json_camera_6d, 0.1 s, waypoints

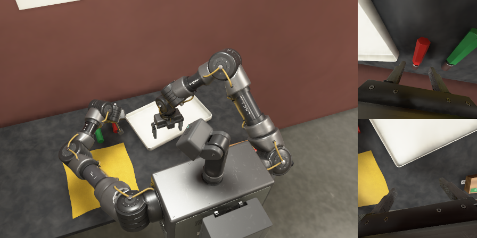R -50 57 1517, -2 62 78, 92 -29 25, 110. L -328 -2 1707, -16 11 98, -97 19 -18, 60. Base. Camera 1402, 2 -62 -78
{"right": {"position": [-0.050, 0.057, 1.517], "rotation": [-0.380, -0.729, 0.569, 0.925, -0.286, 0.252], "gripper": 0.110}, "left": {"position": [-0.328, -0.002, 1.707], "rotation": [0.206, 0.976, -0.072, -0.966, 0.191, -0.175], "gripper": 0.060}, "base": [0.000, 0.000, 0.000]}

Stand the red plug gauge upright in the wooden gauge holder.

{"right": {"position": [-0.050, 0.057, 1.517], "rotation": [-0.381, -0.729, 0.568, 0.924, -0.286, 0.252], "gripper": 0.110}, "left": {"position": [-0.329, 0.002, 1.709], "rotation": [0.206, 0.976, -0.070, -0.966, 0.192, -0.175], "gripper": 0.060}, "base": [0.000, 0.000, 0.000]}
